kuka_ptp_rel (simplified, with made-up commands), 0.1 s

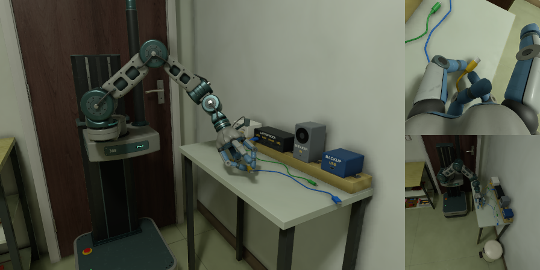R joints 16 -88 42 98 33 14 166, 542 368 40, 60 16 -78, -21 -91 -35, 8, tips 0 -29 156, 118 0 143, 0 -2 147, 24 0 99. Torso joints 552. Base. Camera 1255 -162 421, -85 44 -28, 46 89 -1

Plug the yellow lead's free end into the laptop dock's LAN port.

GRIP(0.0)
